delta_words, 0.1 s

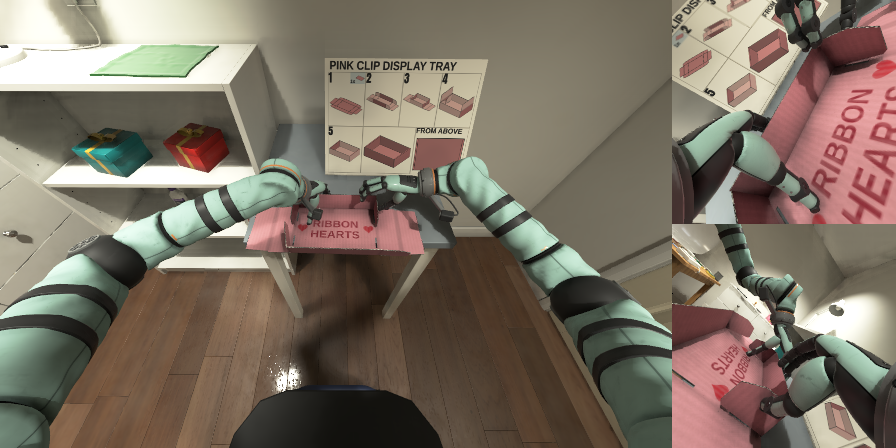R 88 405 376, -58 81 7, -80 -59 9, 44, tips 12 10 104, 18 66 105, 3 67 105. L -47 454 402, 2 100 6, -44 6 -89, 81, tips 13 11 103, 18 -90 104, 3 -90 105. Base. Head 0 39. Camera 1266, 0 79 61, 100 0 0

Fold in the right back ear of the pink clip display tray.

R left 29 down 2 away 7 tipaway 0 close 1t501500500i500500500m500499500 L down 7 tipaway 1 tipright 1t505497501i500500500m500500500 B500500500
